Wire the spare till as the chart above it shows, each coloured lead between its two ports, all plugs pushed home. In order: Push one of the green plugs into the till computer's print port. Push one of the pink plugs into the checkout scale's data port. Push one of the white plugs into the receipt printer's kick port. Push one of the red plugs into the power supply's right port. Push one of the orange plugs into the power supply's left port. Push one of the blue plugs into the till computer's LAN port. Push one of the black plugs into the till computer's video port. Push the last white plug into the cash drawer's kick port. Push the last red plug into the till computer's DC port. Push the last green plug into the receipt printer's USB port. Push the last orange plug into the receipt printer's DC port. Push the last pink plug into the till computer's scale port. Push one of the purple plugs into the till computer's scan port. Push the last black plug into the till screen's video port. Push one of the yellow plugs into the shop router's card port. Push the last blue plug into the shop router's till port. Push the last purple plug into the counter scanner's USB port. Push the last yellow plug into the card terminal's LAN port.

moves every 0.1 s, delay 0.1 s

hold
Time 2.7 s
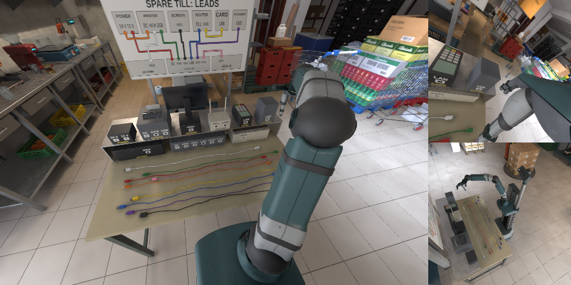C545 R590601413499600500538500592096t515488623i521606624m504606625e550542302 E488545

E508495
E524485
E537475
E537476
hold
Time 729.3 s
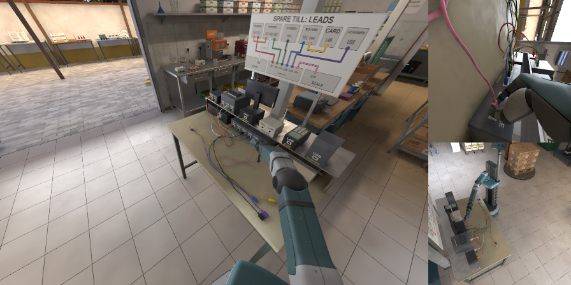C542 R583678439559564548439497579000t518534624i517559626m505538570e563604313 E532542

R511500503497500499500
R514501504498501499500
R516502504
R514503503
R512503501500501500500
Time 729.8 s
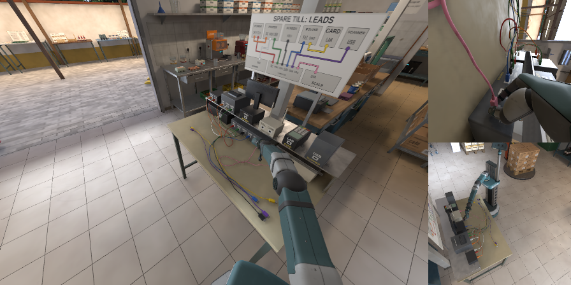C542 R587678440560565546439500579000t520536623i516561626m505538571e564608313 E532542

R511502502i502480493m500498503
R511501504
R512501504m500498503
Rm500498503
hold
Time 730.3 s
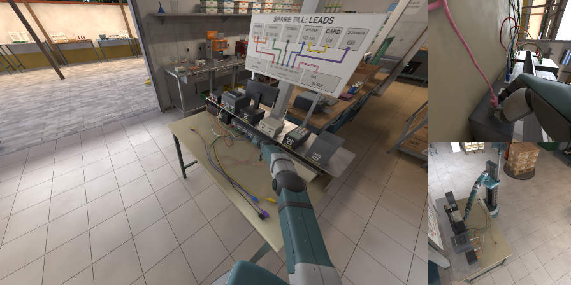C542 R587678441560566545439501579000t520536623i516561626m506536573e565609314 E532542

Ri502488496
hold
R512501504
hold
R511502504
R506501503500500499500
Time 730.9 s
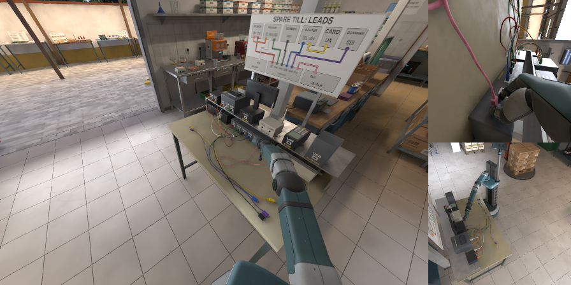C542 R587678441560566546439501579000t520537623i517562626m506535576e564609314 E532542

R502501502
R499501500500500500500
R497501500
R497501500500500500500
Ri502486496
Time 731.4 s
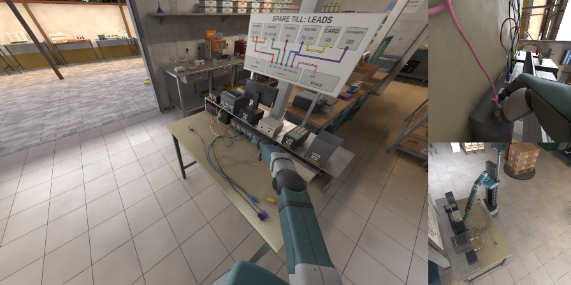C542 R585678440560566546439501579000t519538623i516564626m506535576e563607314 E532542

R497500501i501487497
Ri501488497
R497500501t501515494i501492498
Rt501504498i501497499
R497500501t501499500i501501500
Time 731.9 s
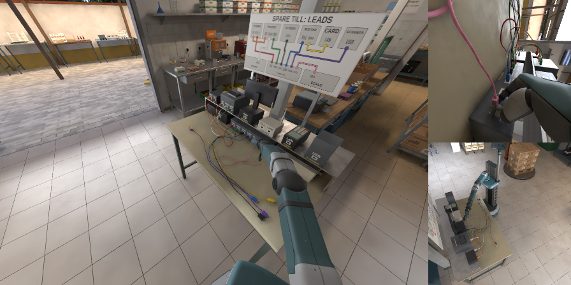C542 R585678440560566546438501579000t519538623i515564627m506534576e563607314 E532542

R498500501t500497500i500503500
R499500500t501496500i500506500m500501500
R500500500t499491500i500507499m500502500
Rt498489501i500504499m501504498
Rt497492501m501505497
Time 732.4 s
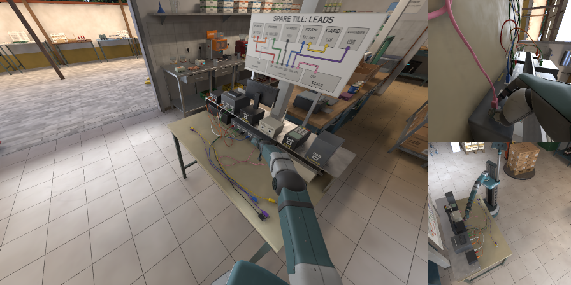C542 R585678440560565546438501579006t518531623i516569626m506535576e563607313 E532542

Rt498497501m500506499
R501500499i499499500m500505501
R500499499
R497496497t499500500
R495494495
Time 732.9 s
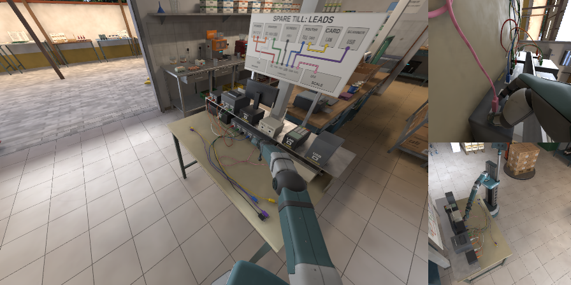C542 R586678440560565546438501579018t516524624i515570626m506543574e563607313 E532542

R493491492500499500500
R492488490
R490486487500499501500
R489485486
R489485487
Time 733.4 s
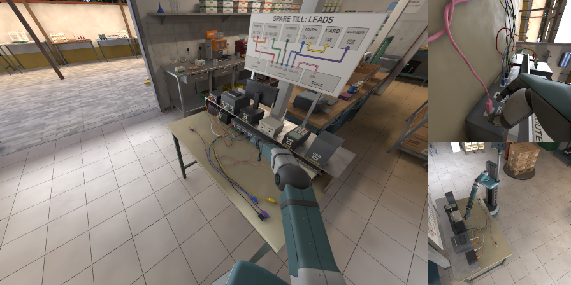C542 R581673435559566547437500578018t515524624i515570626m506543574e562596311 E532542

R491488489
R495493494500500500500
hold
R501501500499500500500
hold
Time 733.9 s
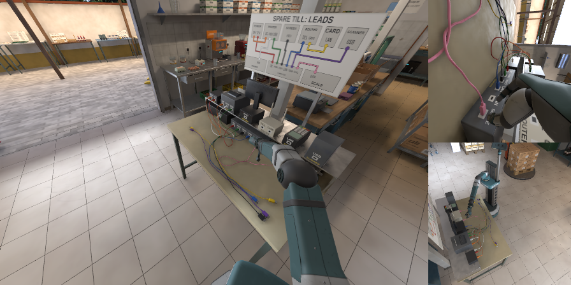C542 R578668431558566548437500577018t515524624i515570626m506543574e560587309 E532542

hold
R498499499
R490497492500499500500
R480494484500497500500
R472490475500497501500
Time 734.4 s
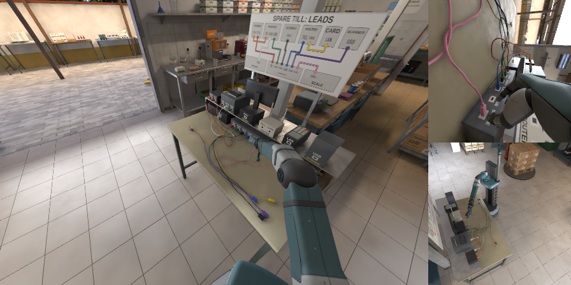C542 R576668430558566548436500577018t515524624i515570626m506543574e559586308 E532542

R469489468500498503500
R480489462499502508500
R494491460499507512500
R506493463499511514500
R513495467498512515500
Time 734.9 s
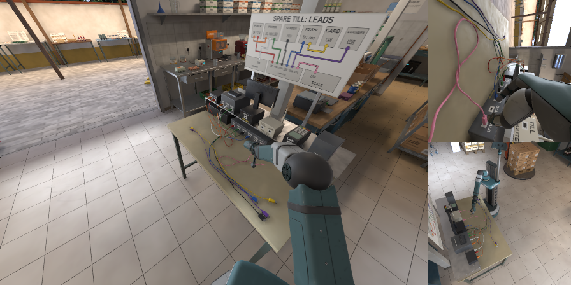C542 R565663413552571547437494578018t515524624i515570626m506543575e555569299 E532542

R517497470498513515500
R519498472499513514500
R520498473499513513500
R521497474499513513500
R521497473500514513500
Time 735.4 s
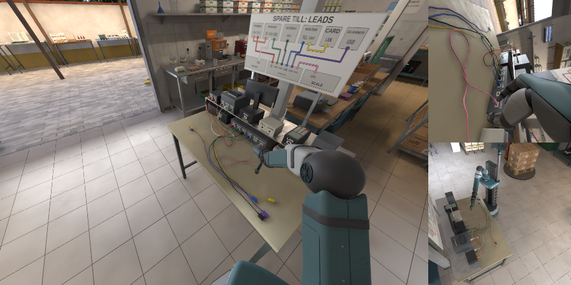C542 R572661396541584536460481590018t515524624i515570626m506543575e559559290 E532542

R521498473500514513500
R520498473500514513500
R521498473500514512500
R521498473500514512500
R521499472500514512500
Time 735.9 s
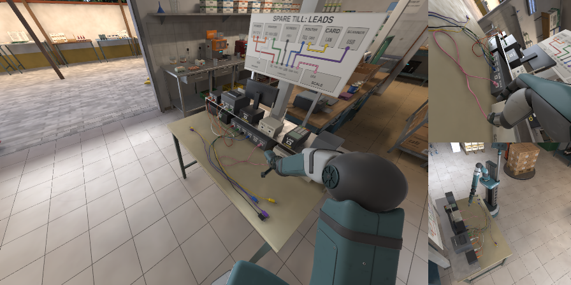C542 R582660381527592527490474596018t515524624i515570626m506543575e563552282 E532542

R521499472501514512500
R521498472501514511500
R521498472501514511500
R521499472501515511500
R521499472502515511500
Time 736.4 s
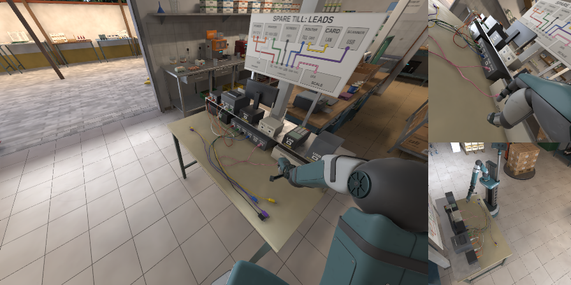C542 R591660366513596524521474594018t515524624i515570626m506543575e566547274 E532542

R521499472502515511500
R521498471502515510500
R521498471502515510500
R520499471502515510500
R520499471502516510500
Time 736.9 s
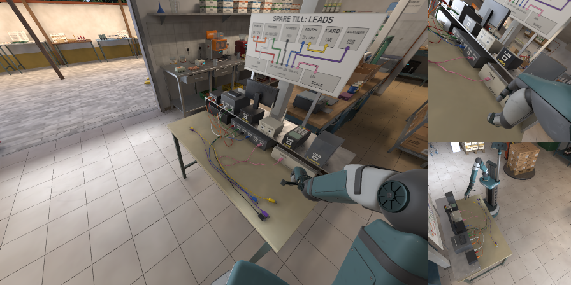C542 R601659352501596526551477583018t515524624i515570626m506543575e568543266 E532542

R521499471503516509500
R521499471503516509500
R521500471503516509500
R520499471503516509500
R520499470503516508500
